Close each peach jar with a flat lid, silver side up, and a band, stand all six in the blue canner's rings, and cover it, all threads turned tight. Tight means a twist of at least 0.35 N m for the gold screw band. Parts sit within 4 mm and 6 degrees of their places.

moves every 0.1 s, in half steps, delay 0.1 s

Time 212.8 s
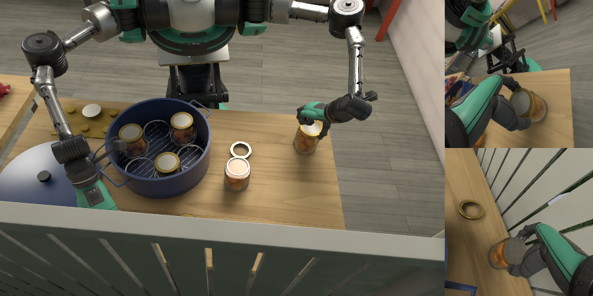C554 R436689330494600496555500416062t515508624i524585626m506585625r490540564l478540558e384634425 L578688411500600500554500416068t515494624i524411625m507411625r490457555l478458551e598626468

R501502501
Lt501483500i499507500m499509499r500500501l501500501
Rt500501500i500499500 Lt502469497i498514500m499516498r500500502
R500502500t500499500i500501500m500501500 Lt503453490i498522499m499524495
Rt500498500i500502500m500502500 Lt504453489i498522498r500500501
Rt500498500i500502500m500503500 Lt504452488i498524498m500526494r500500499
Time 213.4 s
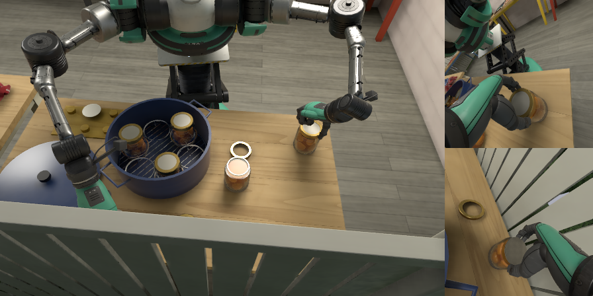C554 R436689331494600496555500416063t514508624i524586625m506586625r490540564l478540558e384634426 L578688411500600499554499416066t515493624i523412626m506412625r490457557l478458552e598626468

Rt500497500i500503500m500503500
Rt500493500i500507500m500507500r500500501l500500501 Ll500500499
Rt500488500i500512500m500511500 Lt503455489i498523498m500524495
Rt501485499i500512500m500515500 Lt503458490i498521498m500523495
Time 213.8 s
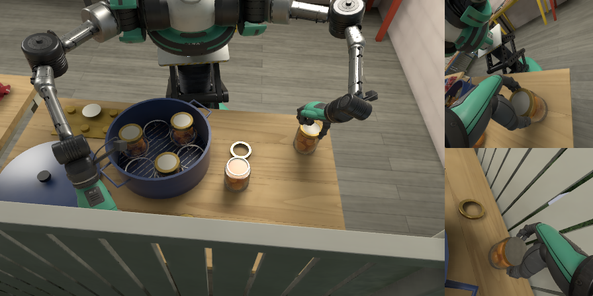C554 R436690331494600496555500416078t514500625i524594626m506593625r490540565l478540559e384634426 L578688411500600499554499416065t515493625i523412626m507412625r490457556l478458551e598626468

Rt501488498i499509499m500512500r500500501 Lt502462492i499519499m500521496
Rt501493499i500506499 Lt502465494i499517499m500519497
Ri500504499m500503500 Lt502467495i499516499m500518497
Rt500499500 Lt501469495i498514499m500517497
Lt501470496
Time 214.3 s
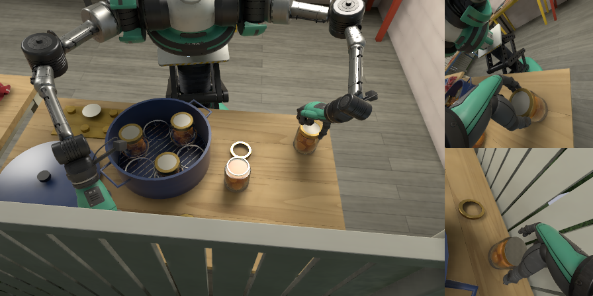C554 R436689330494600496555500416096t515488623i524606624m506606625r490540566l478540559e384634426 L578688411500600499554499416066t515493624i524412625m506412625r490457556l478458551e598626468

hold
Lt502467495i499516499m500518497
Lt502465494
Lt502462493i498518499m499520496
Lt502461492i498519499m499521496
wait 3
R500496500 Lt503462493i498518499
R501486501 Lt502464493m500520496
R504470504501500499500 Lt502465494i499517499m500519497
R513452515505502491500 L500500500
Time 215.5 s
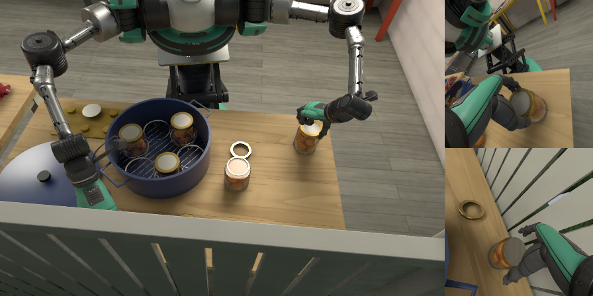C554 R436687331494600497555500416096t515488623i524606624m506606625r490540566l478540559e384633426 L578688411500600499554499416066t515493624i523412625m506412625r490457556l478458551e598626468

R526440530509502484500e488476510 L500496500501498501500t502466495i499516500
R546440554515504475500 L493486499501494501500
R560448573519506468500 L484470499501484501500
R571464588523508461500 L466454495500466500500t502464494i498517499
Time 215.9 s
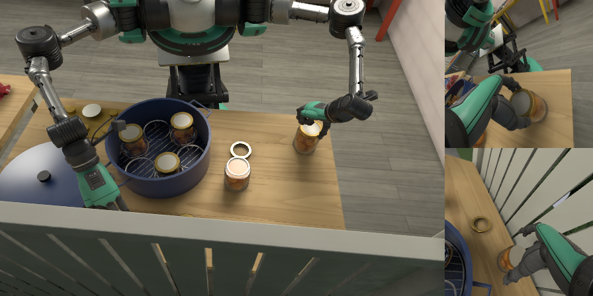C554 R445676341510599506552500415096t515488623i524606624m506606625r490540566l478540559e380629429 L577687411500600500558500418066t515493624i524412626m506412625r490457556l478458551e598626468

R575474598525508458500 L447442495500448500500t503459491i498520498m500522495e508482521
R580484602525508458500 L429434494500428500500t503455489i498522497m500524494e512484531
R583488602524508457500 L419436493500416500500t503454488e520488543
R584490603523508455500 L415440492500408500500t503455489i498521498e517496549
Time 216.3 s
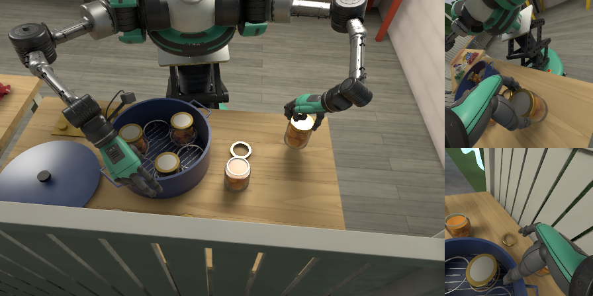C554 R463671361538590520547500412096t515488623i524606624m506606625r490540566l478540559e373631435 L564676409501600500588499453065t515493624i524413626m507412625r490457556l478458551e601624474

R584490603523508455500 L412446492499406501500t503458490i498520498m500522495e516496550
R583492605523508455500 L411446490499406501500t502462493i498518499m500520496e514496549
R580494602523508455500 L409446489499406501500t502467495i498515499m500518497e511494543
R572500592518508460500 L408448490499406501500t502470496i498513499m500516497e504486528
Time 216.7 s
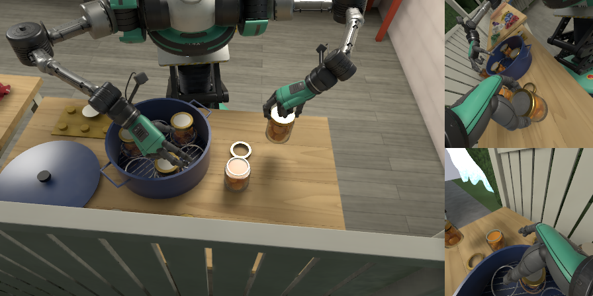C554 R481668383565570530541500409096t515488623i524606624m506606625r490540566l478540559e368635439 L547667407501600501599499517066t515493625i524412626m507412625r490457556l478458551e604623483

R562504577514506464500 L408450490499406501500t501473497i498512500m500514498e499474518
R543506554509504476500 L411454490499410501500t501474497i499511500e490462499
R525506532507502484500 L415456489497414500500t501470496i499513500m500516497e482454481
R512502517 L416460490497416500500t502460492i498519498m499521495e473450461
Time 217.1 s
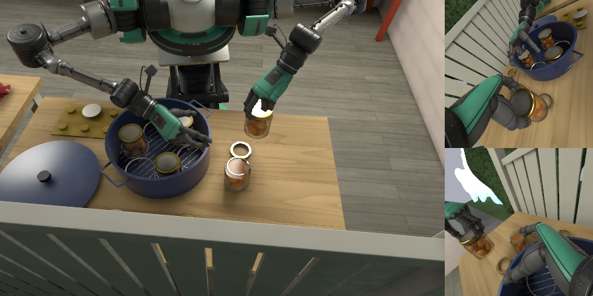C554 R491668395578554532538500408096t515488623i524606624m506606625r490540566l478540559e368637440 L529659405501600501569499572066t515493624i524412626m507412625r490457556l478458551e602616483

R504502507 L413464490497416500500t503453488i498523497m499525494e460448438
R504502504 L415470492499416501500t504452488e444442423
R509506505 L422476490500414500500e428440413
R522506509 L439482492500420500500t503455489i498521498m500524495e422446422
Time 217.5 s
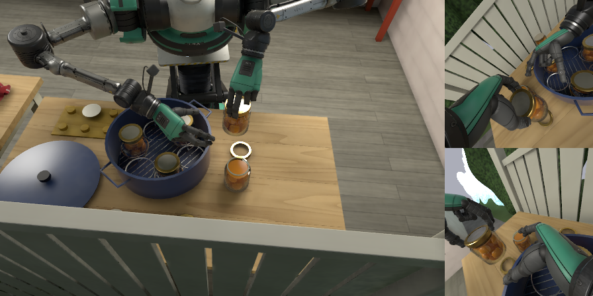C554 R492669396578553532538500408096t515488623i524606624m506606625r490540566l478540559e368637439 L512653403500600501517499599065t516493625i524413625m506412625r490457556l478458551e591604468

R537510516e519496477 L457490496497430500500t502458491i498519499m500522496
R547514520e527502471 L477494501497446500500t501463493i498517499m500519496
R550514522e530514471 L492494500499464501500t501468495i498515500m500517497
R543512518e526520475 L499492501500480500500t501470496i499514500m500516497
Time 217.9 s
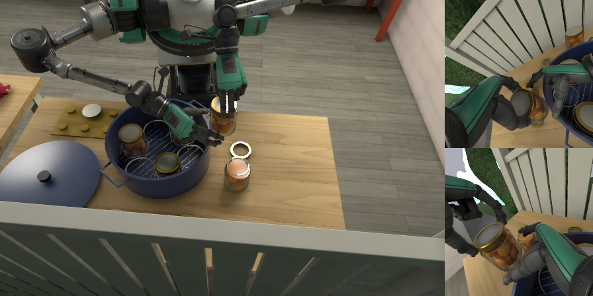C554 R501672399578553533539500408096t515488623i524606624m506606625r490540566l478540559e373638434 L506653402500600500478500597066t515493625i523412626m506412625r490457556l478458551e579597460

R530508515e519518482 L501494501t501471496i499513499
R516504507e511512491 Lt501467495i499515499m500518497
Re503506497 Lt501463493i498518499m500520496
R500498503 Lt502459491i498519498m500522495
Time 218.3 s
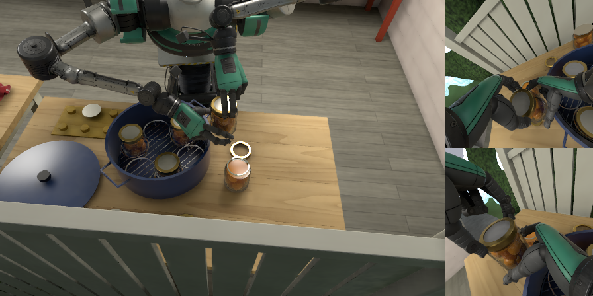C554 R505673401578553533539500408096t515488623i524606624m506606625r490540566l478540559e376640432 L506653402500600500474500597066t515493625i523413626m506412625r490457556l478458551e578596459

Lt502457490i498520498
Lm500523495
Lm500522495
Lt501460491i498519498
